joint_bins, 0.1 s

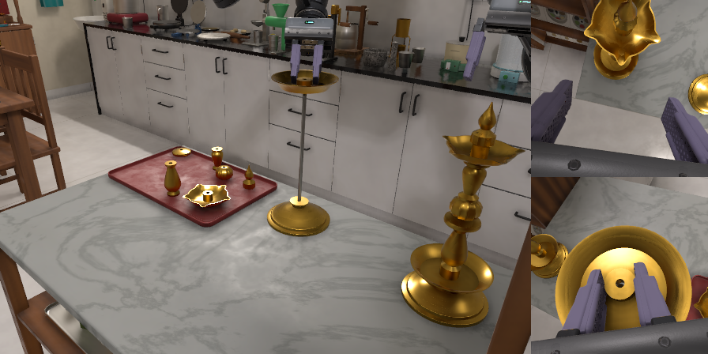R joints 51 29 -73 115 -43 -58 -82, 485 35 328, 62 39 -68, 53 -85 0, 31. L joints -2 23 2 134 50 -115 145, 414 370 368, 41 4 -91, 8 -100 -1, 94. Torso joints 617. Base. Camera 1177 525 524, -68 -58 -44, -65 76 1

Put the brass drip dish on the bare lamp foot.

128 128 127 128 131 128 126 0 128 128 128 128 128 128 128 255 128 128 128 128
